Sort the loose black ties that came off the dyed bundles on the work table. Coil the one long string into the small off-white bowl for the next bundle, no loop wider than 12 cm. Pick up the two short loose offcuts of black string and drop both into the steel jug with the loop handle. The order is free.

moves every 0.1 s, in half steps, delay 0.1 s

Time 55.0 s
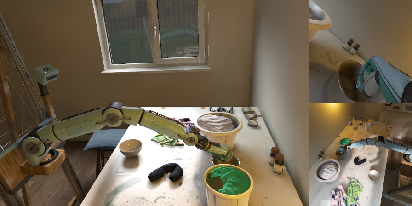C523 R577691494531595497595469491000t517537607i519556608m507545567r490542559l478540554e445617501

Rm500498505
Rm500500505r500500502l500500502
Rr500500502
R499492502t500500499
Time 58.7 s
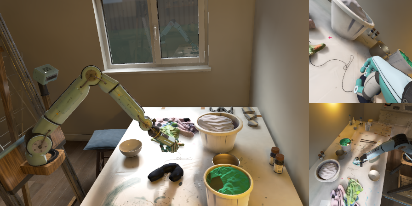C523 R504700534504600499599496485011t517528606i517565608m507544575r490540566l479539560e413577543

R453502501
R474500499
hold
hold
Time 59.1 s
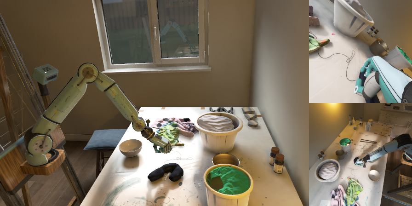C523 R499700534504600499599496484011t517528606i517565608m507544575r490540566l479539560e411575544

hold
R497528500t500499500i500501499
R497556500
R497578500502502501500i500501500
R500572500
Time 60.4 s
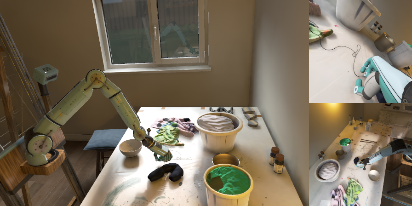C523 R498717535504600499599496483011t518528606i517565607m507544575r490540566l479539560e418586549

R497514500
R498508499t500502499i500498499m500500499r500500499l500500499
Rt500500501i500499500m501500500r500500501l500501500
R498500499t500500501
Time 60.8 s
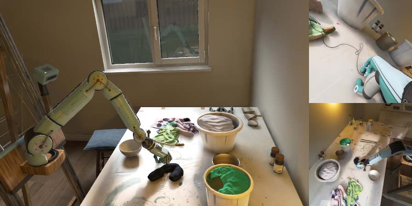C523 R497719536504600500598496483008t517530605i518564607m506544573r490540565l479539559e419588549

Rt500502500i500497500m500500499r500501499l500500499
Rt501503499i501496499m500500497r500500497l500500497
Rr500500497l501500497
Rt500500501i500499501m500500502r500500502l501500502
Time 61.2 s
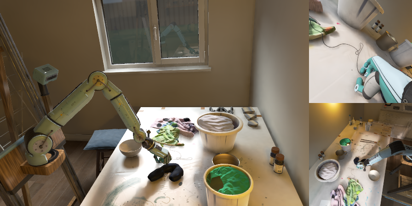C523 R497719536504600500599496483005t518532605i518561607m507544572r490540564l478539557e419588549

Rt500502501i500497501
Rt499503501i500496501
R498500499i500496501
R498502499t500503501i501495501
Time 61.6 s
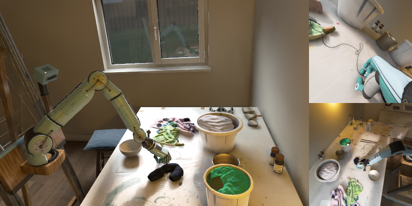C523 R498719536504600500598496483000t517535606i519557608m507543574r490540566l479539560e419588549

Ri500495500
Rt500503500i500495500
hold
Rt500503500
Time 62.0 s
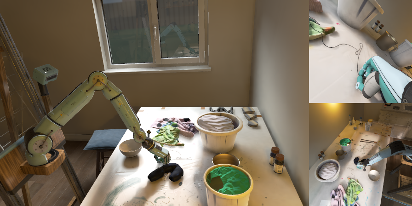C523 R498719536504600500598496483000t517538606i519552607m507544574r490540566l479539560e419588549

Rt500503500
Rt500504500i500499500
Rt500504500i501496499
Rt500504500
R497502500t500504500
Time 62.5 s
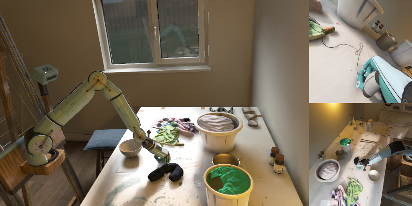C523 R498719536504600500598496483000t517540607i519551608m507544574r490540566l479539560e419588549

R497502500t500502499i500498499r500500499l500500499
Rt500504497i500496497m500500497r500500497l500500497
R497502500
Rm500500497r500500497l501500497
Rt501504498m500500497r500500497l501500498
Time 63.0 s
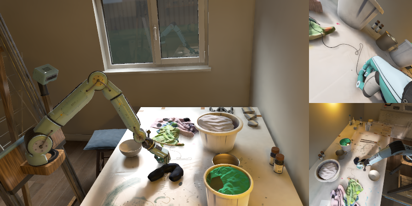C523 R498719536504600500598496483000t517541606i519551607m507544572r490540564l479539557e419588549

Rm500500497r500500497l500500498
Rm500500497r500500497l500500498
Rm500500497r500500497l500501498
R498496499
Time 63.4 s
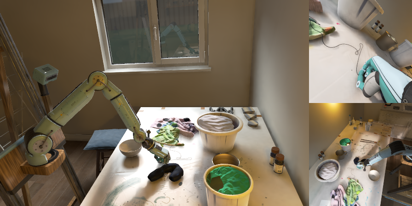C523 R498719536504600500598496483000t517541606i519551607m507544568r490540560l479540554e419588549

R497492500m500500497r500501498l500501498
R497482500m500501498
R497462500r500501499l500501499
R498444499r500501499
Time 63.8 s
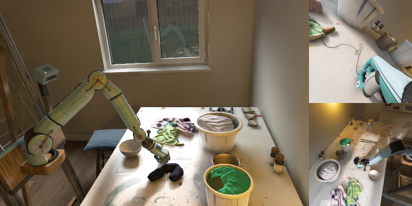C523 R497718536504600500598496483000t517541606i519551607m507544565r490541558l478541552e418586549

R498428499
R498426499
R499444502r499501500
R497470500
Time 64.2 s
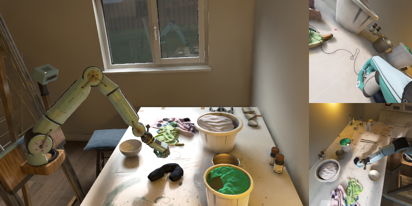C523 R497707536504600500598496483000t517541606i519551607m507545565r490542557l478541552e412578547

hold
R498496499
hold
R500494500502500501500t501505497i501495497
R498472499507508507500t501508496i501493496
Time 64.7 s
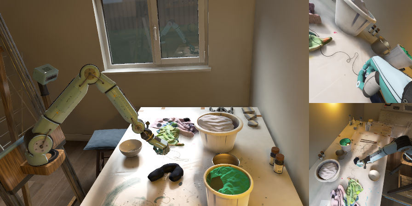C523 R497704536504600500598496483000t517541606i519551607m507545565r490542557l478541552e412577546

R498444499514518515500t502510495i502491495m500500499r500500499
R493410503518526520500l500500499
R485390507518528523500t502509495m500500499r500501499
R474376513517530524500m500500499r500501499
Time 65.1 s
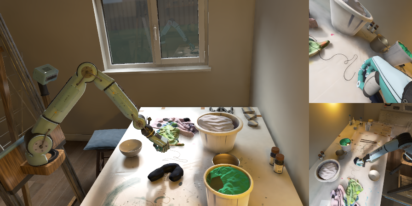C523 R497695536496600507596506473000t516541606i519550608m507545564r490542557l478542552e406570541

R463374518517530524500t503510494i502491494
R454376524517530524500t503508495i502493495
R446378528514530525500
R441382532513532526500t503509495
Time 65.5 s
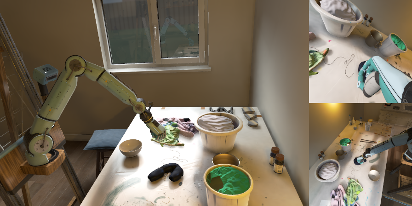C523 R490674540485597519588522458000t516541606i519550608m507545563r490543556l478541551e394560540

R437384534512532525500t502505497i501496497m499501498r500501498l500501499
R434388534512532525500t502502499i501499499m499500499r500500499
R431388535510532527500t502501499m500499502r500499502l501499501
R431390535509532526500i500499499m500499504r500498503l501498503
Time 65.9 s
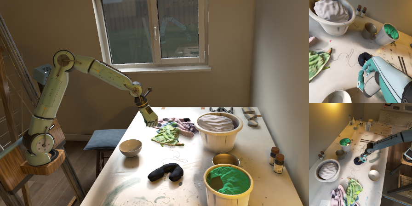C523 R480654546476592530574538445000t516541606i520551608m506545562r490543555l478542550e382553538

R431390535507532525500i500499499m500499504r500499504l501499503
R430390537507534522500m500500503l501499503
R430390537507536515500m500500502
R427388537508538506500
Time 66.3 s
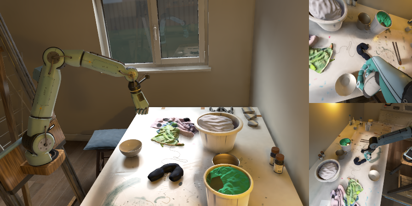C523 R468635553471587540556550434000t517540606i520552608m506544567r490542560l479540554e373548534

R429388535510540497500m500500501
R431384532511542491500
R435384530512544489500
R440380526512544489500
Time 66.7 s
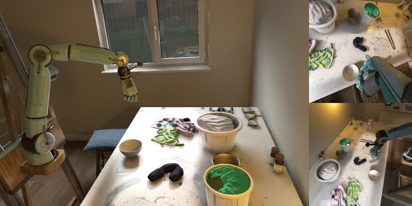C523 R457616559484585551540553425000t517540606i520552608m506544568r490542560l479540555e360542522

R446378525512544489500
R455372519514544490500
R464370514516544492500
R477368506516544492500
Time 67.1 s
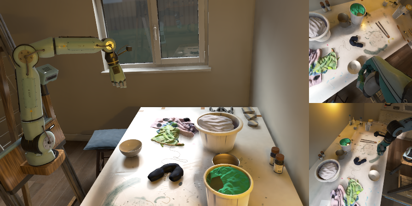C523 R449598563501581558526556421000t517540606i520552608m506544568r490542560l479540555e353540512

R485368504516544492500
R492370501519542491500i500499499
R493372503520542492500
R493378500520542492500t500501499
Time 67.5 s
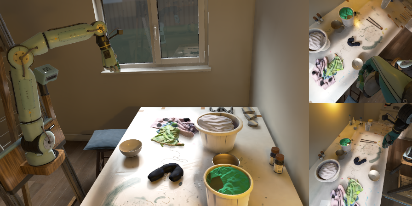C523 R447572564524574563506564423000t517540606i520552607m506544568r490542560l479540555e351540506

R494386501522542493500t501501499
R494398501522542493500
R494406501523540494500t501501499
R493416503523540494500
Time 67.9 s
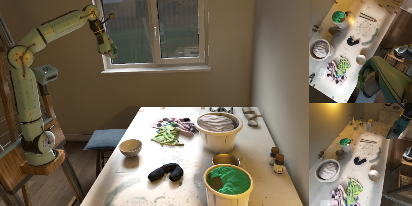C523 R447553564543565563490573432000t517540606i520552607m506544568r490542560l479540555e351540507

R493422503523540494500
R493432503525540496500
R494442501525540496500
R494452501527538497500
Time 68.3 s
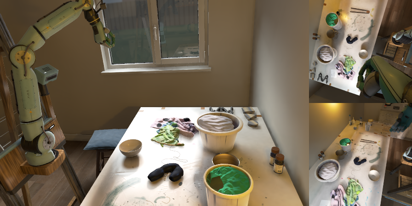C523 R447541564557556560479581445000t517540606i520552607m506544568r490542560l479540555e352540509

R494460501527536497500
R496474502520526497500
hold
R497496500503504500500
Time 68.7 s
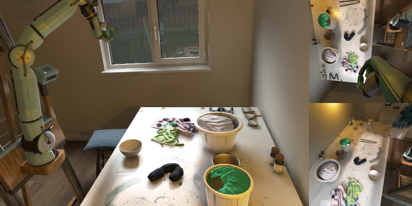C523 R447533564571545553471588464000t517540606i520552607m506544568r490542560l479540555e351540508

hold
hold
Rt500502499
hold
hold
R497500500i500498499
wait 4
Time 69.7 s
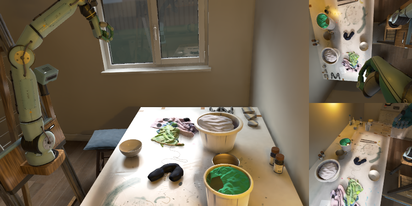C523 R447533564572545553470589464000t516540605i519552607m506544568r490542560l479540555e351540508

R500500503498498499500
R508506510497496498500
R517516521493490495500
R527528531491484491500
R539542542488478489500
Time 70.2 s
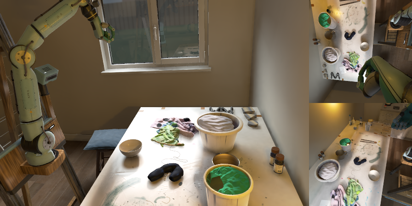C523 R449535567570545555474588460000t516540605i519552607m506544568r490542560l479540555e352540509

R548556551485472487500
R559568559479466485500
R568584563475460483500
R577600564471456482500
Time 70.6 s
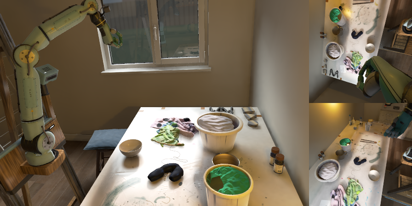C523 R459547577563546563490584447000t516540605i519552607m506544568r490542560l479540555e355541516

R584618561469452481500e526512557
R587634557465448480500e531516561
R591650547463446479500e535520561
R592664536459442478500
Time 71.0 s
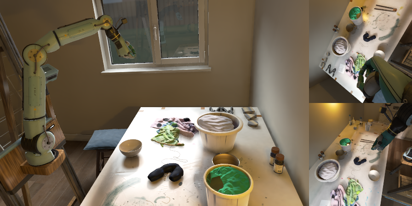C523 R474569587548553569517572433000t516540605i519552607m506544568r490542560l479540555e360543526

R593680521458442480500
R590692504455440481500
R584702488454440482500e561532555
R575708470451440483500e565536553
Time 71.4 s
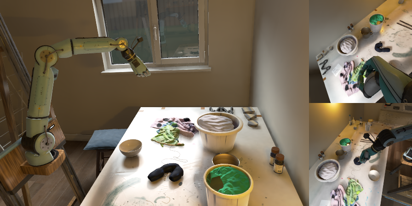C523 R489602589530567568549550429000t516540605i519552607m506544568r490542560l479540555e370548535

R565710453450442484500e568540550
R555710436449444486500e572544541
R542706422450446487500e573546535
R529700413449448489500e573546529
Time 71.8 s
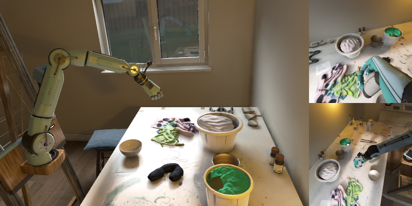C523 R499638580515583553575525439000t516540605i519552607m506544568r490542560l479540555e382555543

R516690404451452490500e572546523
R506676401453454491500e569546519
R495662399456458493500e566546514
R489644402459460496500e561546511
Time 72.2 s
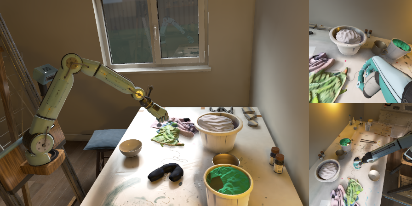C523 R500670563508595531591506458000t516540605i519552607m506544568r490542560l479540555e394563546

R482628407461466497500i501499500
R479610412464470499500
R475594424467472499500
R478576433473476500500
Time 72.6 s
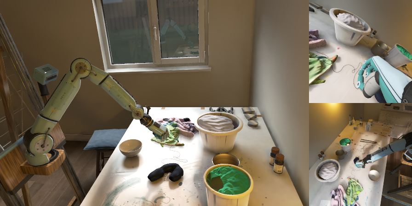C523 R497691547504599511597498476000t516540605i520552608m506544568r490542560l479540555e403570546

R478558448478482499500
R483542461486488500500
R488526475490492500500
R493512485i500498499
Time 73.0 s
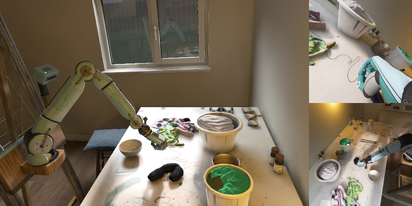C523 R495699539504600501599496485000t516540605i520552608m506544568r490542560l479540555e407573546

hold
hold
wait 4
R499496502
hold
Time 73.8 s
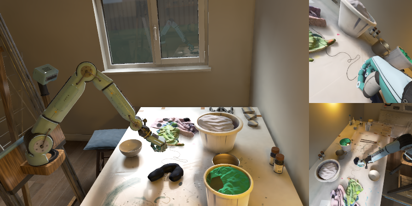C523 R494701538504600499599496486000t516540605i520551607m506544568r490542560l479540555e408574546

hold
hold
R498526499r500499501
R498556499t501499500i500501500m500500501l500500501
R498576499t501492502i499509501m500500504r500500502l500500502
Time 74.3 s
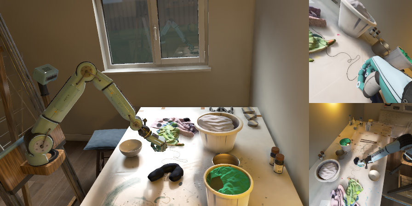C523 R494702538504600499599496486000t516540605i520551607m506544568r490541560l479540555e410576547

R498572499501500498500t501489500i498515501m500500506r500501503l500498503
R498548499t500488502i497514500r500501503
R498524499r500500502l501499502
Rt500497500i499502500r500500502
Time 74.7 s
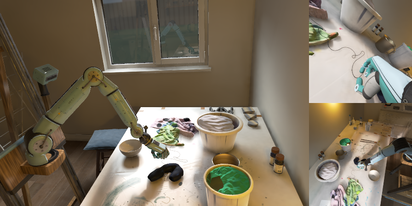C523 R494714538504600500599496486012t517528607i518566608m506544574r490542564l479538558e415583548

Rr500499501l500501501
Ri500499500r500499501
Rt500502500i500498500r500499501l500501501
R496508502t500501500
R497518505t500503499i500497499m500500499r500500499l500500499
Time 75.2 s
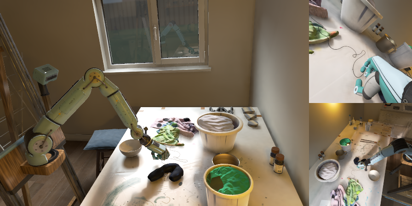C523 R494714538504600500599496486012t517528607i517566608m506544574r490541566l479539559e416583548

R497526505497500500500t500501500i500498500m500499500r500500501l500500501
R498522503i500499500r500500501
R499514502t500501499i500497499m500500499r500500499l501500500
R500506500t501500500i500499500m500500501r500499500
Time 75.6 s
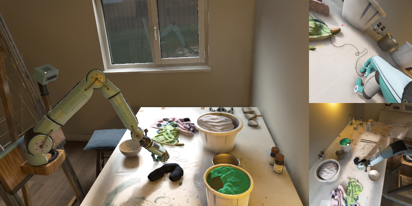C523 R494719539504600499599496486009t517530606i518564608m506543573r490541566l479539560e417586551

R498502499t500501500i500499500m500500501
Rt500503499i500497499m500500499r500500499l500500499
Rt500501500i500500501m500501500r500501500l500500501
Rt500500501i500501500l500500501
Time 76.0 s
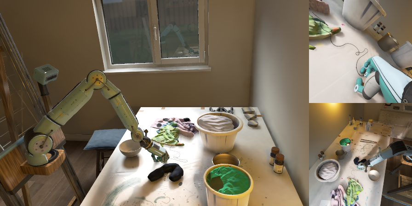C523 R494719539504600499599496486006t518531605i518562607m507543573r490540565l479539559e417587551

Rr500500501
Rt500501501i500498500
R498500499t500504500i501495500
Rt500504500
R500502500t500504500i501495500
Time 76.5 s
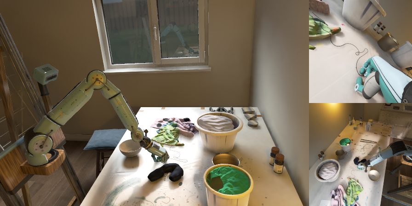C523 R494719539504600499599496486002t518534606i519559608m507544574r490540566l479539560e417587551

Ri500495500
hold
Rt500501501i500496501
Rt500502501i501496501
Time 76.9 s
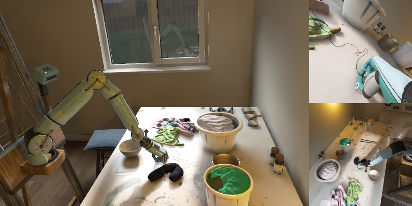C523 R494719539504600499599496486000t518537606i519554607m507544574r490540566l479539560e417587551

Ri500497500
Rt500504500
Rt500504500
Rt500504500
Rt500500499
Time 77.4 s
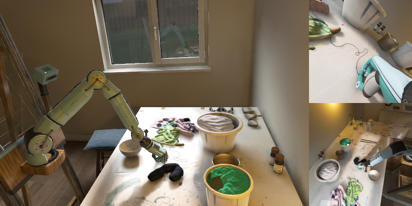C523 R494719539504600499599496486000t518540606i519552608m507544574r490540566l479539560e417587551

Rt501502498i501496498m500500498r500500498l500500498
Rt501503498m500500497r500500497
Rm500500497l501500497
Rm500500497r500500497
Rm500500497r500500497l501501497
Rm500500497r500500497
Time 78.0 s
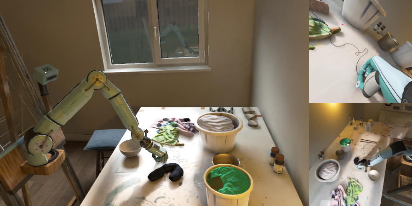C523 R494719539504600499599496486000t518540606i520551607m507544569r490540562l479539556e417587551

Rm500500497r500500497l500500498
Rm500500497l500500498
R498496499t500505498i500495498m500500497r499501498
R497490500t501507496i501493496l500501498
